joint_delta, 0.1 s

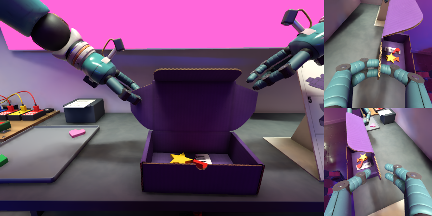R joints 72 72 -53 84 123 -62 35, 568 -224 195, 21 69 -70, 96 -29 0, 30, tips 0 -24 145, 12 23 147, -12 23 146. L joints 115 48 -128 75 14 41 170, 581 51 147, 8 -76 -65, -99 -11 1, 0, tips 0 10 129, 12 -4 130, -12 -5 130. Torso joints 470. Base. Head 0 17. Camera 201 0 246, 96 0 -30, 0 -100 0

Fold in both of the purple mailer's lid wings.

R487493507493508502477493t500505500i500494499m500496500 L500499500500500500501500t500486490i500510493m500512493
